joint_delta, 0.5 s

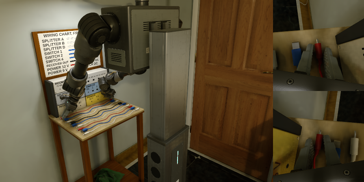R joints 40 4 -59 43 -11 -77 -52, 613 -216 17, 26 -52 -81, -94 -34 -8, 21. L joints 38 2 -57 43 4 -77 -66, 614 210 17, 27 52 -81, 94 -34 9, 22. Torso joints 922. Base. Camera -638 748 656, 66 -67 -35, -72 -70 -3

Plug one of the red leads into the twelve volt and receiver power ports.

R511477520452480487477500 L511480521461476483482500 B500500500
